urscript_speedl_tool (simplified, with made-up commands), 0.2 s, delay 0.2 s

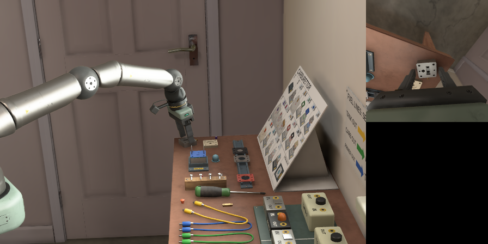R -29 815 2013, 19 98 9, -44 0 90, 60. Base. Camera 845, -2 35 94, 100 5 0

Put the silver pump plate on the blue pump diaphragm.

speedl(in_tool([0.000, 0.000, 0.000, 0.00, 0.00, 0.00]), a=5)
rq_move(116)
set_base([0.000, 0.000, 0.00])
